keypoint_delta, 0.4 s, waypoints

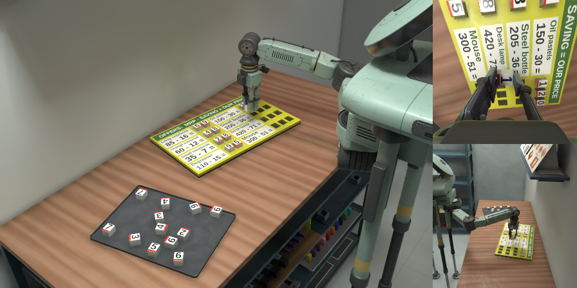R 91 924 1588, 0 100 -1, -55 1 84, 30. Base. Camera 1025, -2 57 82, 100 4 0

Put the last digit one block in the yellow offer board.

R518535566501501510500500495 B499500500
